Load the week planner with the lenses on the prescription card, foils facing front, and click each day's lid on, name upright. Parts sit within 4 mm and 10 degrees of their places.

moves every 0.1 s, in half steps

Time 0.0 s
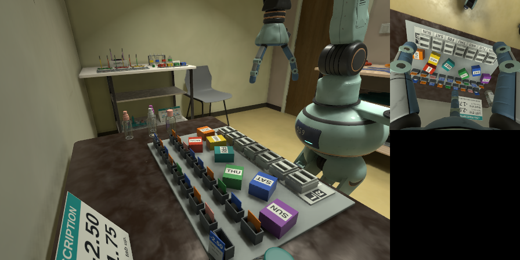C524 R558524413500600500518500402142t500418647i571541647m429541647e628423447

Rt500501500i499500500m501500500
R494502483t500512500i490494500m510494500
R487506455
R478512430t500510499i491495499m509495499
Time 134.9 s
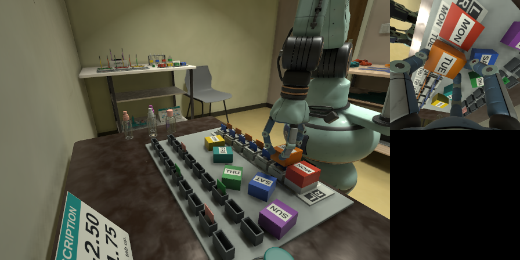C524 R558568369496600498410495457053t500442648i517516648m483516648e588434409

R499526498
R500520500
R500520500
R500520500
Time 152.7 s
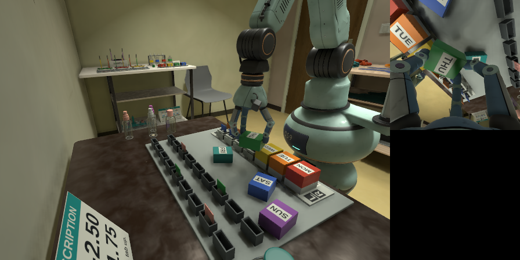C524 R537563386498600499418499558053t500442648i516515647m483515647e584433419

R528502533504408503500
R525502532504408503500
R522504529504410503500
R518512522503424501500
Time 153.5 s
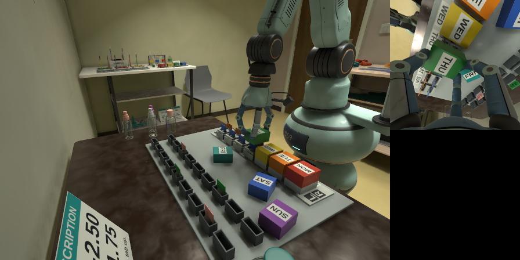C524 R545565396496600499409495458053t500442648i516515647m483515647e588430423

hold
R500502500
R499518498501500497500
R499534498500500496500
R499532498
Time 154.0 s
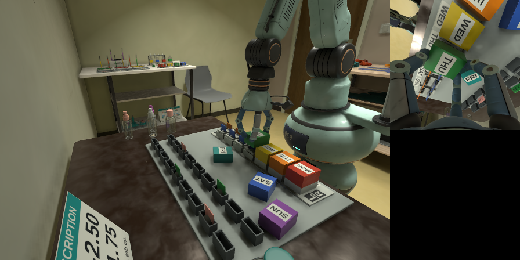C524 R545569396497600499409497458053t500442648i516515647m483515647e584432421

R499524498
R500520500
R500520500
R500520500
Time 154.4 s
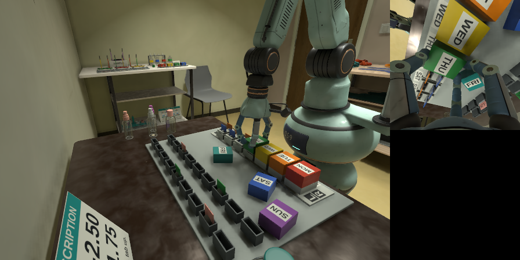C524 R545574396498600499409497458053t500442648i516515647m483515647e580435419

R500520500
R500520500
R500524500500500500500
R500518500
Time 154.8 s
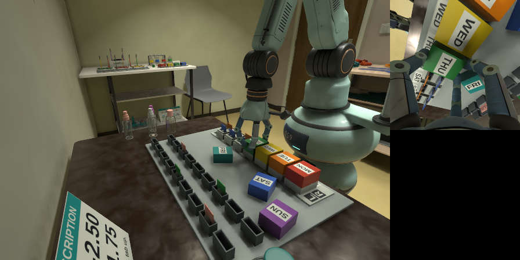C524 R545576396498600499409498458053t500442648i516515646m484515646e579436418

R502510499
R502502499
R500494500
R500494500
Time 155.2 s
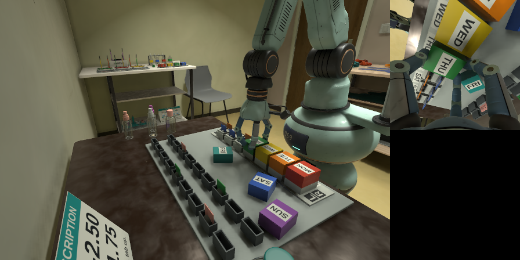C524 R545575396498600499409498458053t500442648i516515646m483515646e579435418

hold
hold
R500498500t500506500i500497500m500497500
Rt500499500i499500500m500499500
R500490500t500498500i502501500m498501500
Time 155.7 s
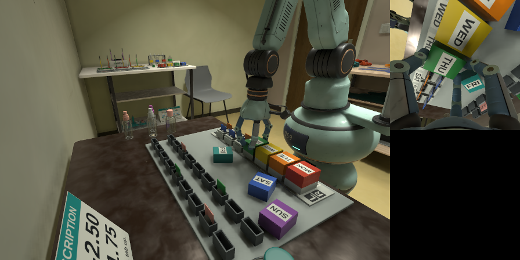C524 R545575396498600499409497458055t500441648i517516647m483516647e580435419

R500482500502498499500t500497500i504501500m496501500
R500474500502490499500t500491499i516506499m485506499
R498472501500480500500t500478498i538517499m463517499
R491480500500456500500t500485499i534515499m467515499
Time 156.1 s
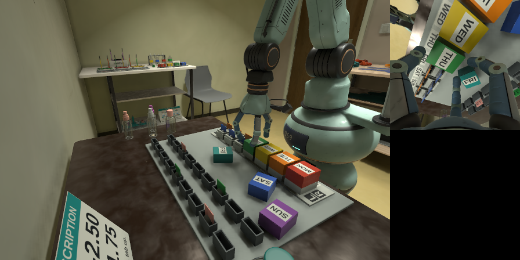C524 R545571396498600499412498453073t500433647i526520647m474520647e583433421

R487490500502430499500t500494499i522510499m478510499
R482494500503416501500t500505500i508503499m492503499
R479494499503412501500t500508500
R479498499503410501500t500510500
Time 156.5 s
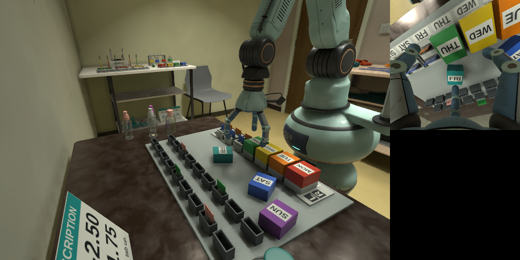C524 R541568396498600499448498415119t500424647i555532647m446532646e583433421

R479500499503408501500t500510500m499500500
R480500501502408499500t500507500
R478500500502408499500
R478500500503408501500
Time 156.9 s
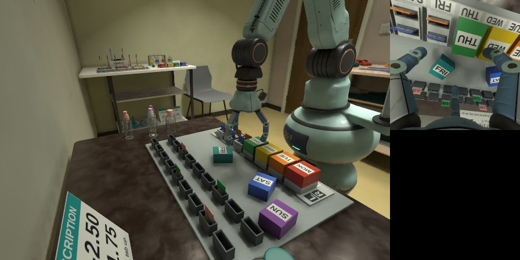C524 R536568395499600499523499403112t500436647i555532646m445532646e580434421

R480500501503408501500
R482502500502408499500
R482502500500408500500
R484502499500410500500
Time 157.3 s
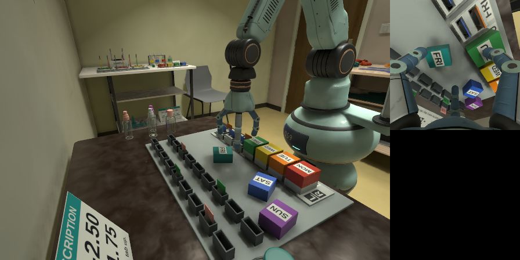C524 R532568395500600500581500441112t500436647i555532646m445532646e578436420

R487502500501412502500
R487502500501428502500
R489504501502450499500
R496504500502472499500
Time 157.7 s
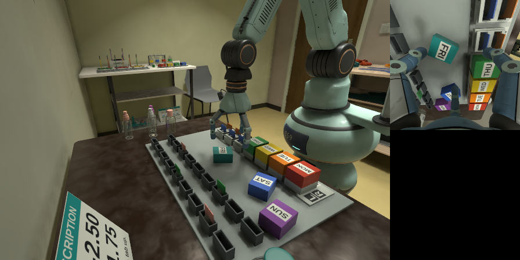C524 R529569396500600500600500491112t500436647i555532646m445532646e576437420

hold
hold
hold
Rt500492500i483489500m517490500
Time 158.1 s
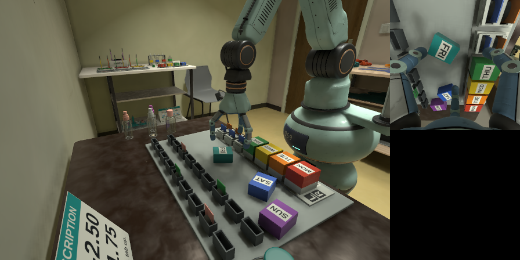C524 R529569395500600501600500495112t500436647i555532646m445532646e576437419

Ri484490501m516490501
Rt500492500i486491502m514491502
Rt500495500i488493502m512493502
Ri488493501m512493501
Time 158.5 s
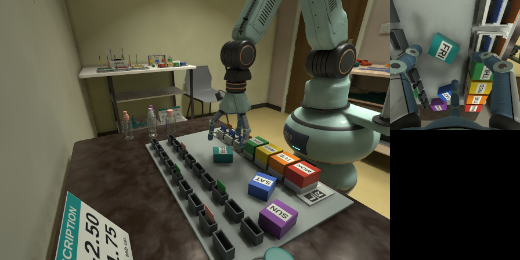C524 R529569395500600501600500495091t500426647i537521648m462522648e576437419

Rt500498500i486492499m513492499
Rt500498500i486492499m514492499
Rt500498500i487493498m513493498
hold
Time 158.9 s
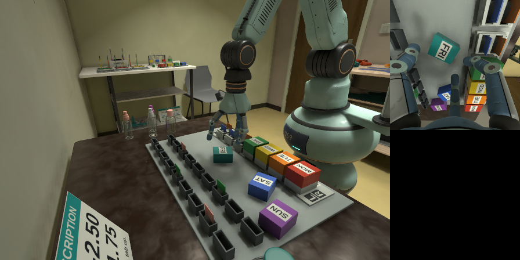C524 R529569395500600501600500495071t500424647i523513648m477513648e576437419

hold
R500526500
R500552500
R500554500
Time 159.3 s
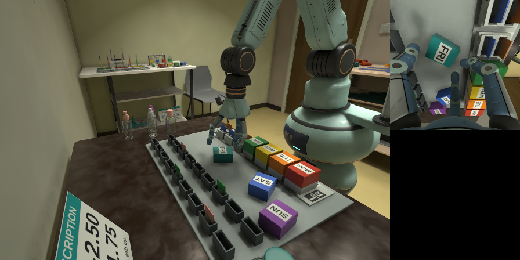C524 R529575395500600501600500495062t500423647i517510647m483510647e572440418

R500540500
R500528500
R500518500498500501500
R500510500
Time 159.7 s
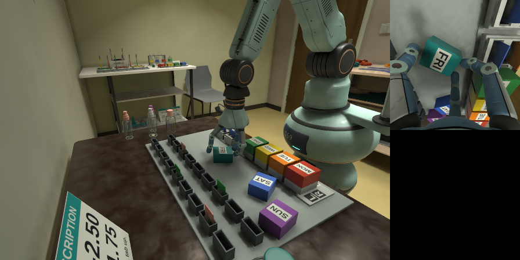C524 R529581395500600500600500495062t500423647i517510647m483510647e568444416

hold
hold
hold
Rt500519502
Rt500521502
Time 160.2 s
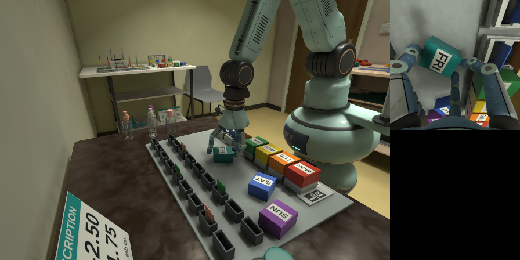C524 R529582395500600500600500495061t500424647i517510647m483510647e567444416

Rt500519501
Rt500522499i500498500m500498500
Rt500527498i500494499m501494499
Rt500531497i500490498m501490498
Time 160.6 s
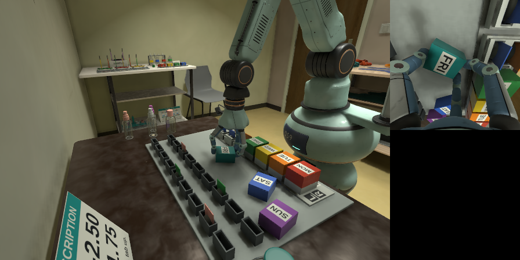C524 R529582395500600500600500495054t500440648i517515647m483515647e568444416

Rt500532496i500484497m501483497
Rt500532496i497481496m503481496
Rt500533495i494480494m506480494
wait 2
R500466500
R500432500
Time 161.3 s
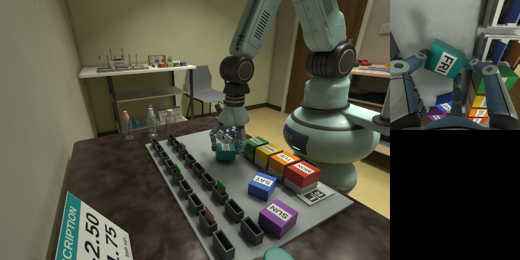C524 R529577395500600500600500495053t500442647i517515648m484516648e569442417

R503422501500506500500
R504434503500516500500
R504454507500540500500
R506474513500566500500
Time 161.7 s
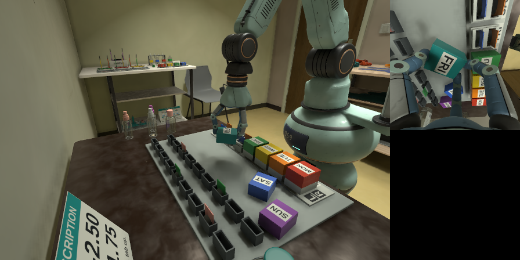C524 R530564396499600500596501473053t500442647i517515648m484516648e579435421

R511488517498582501500
R513492518498590501500
R513494518498592501500
R514498520497592499500
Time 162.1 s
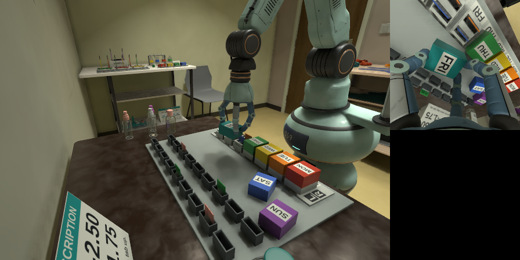C524 R533562400498600499558501418053t500442647i517515648m484516648e583432424

R513500521497594499500
R514502520497594499500
R513500518498592501500
R514500520498594501500
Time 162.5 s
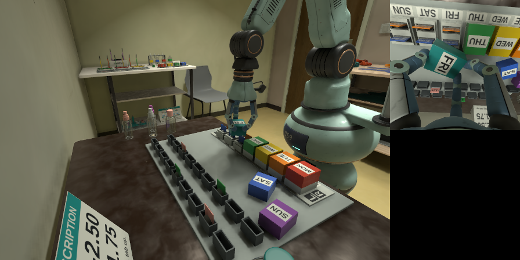C524 R536562405497600499490499400053t500442647i517515648m484516648e585431426

R512500519496592500500
R511502517496594500500
R510506515496594500500
R508510512496588500500
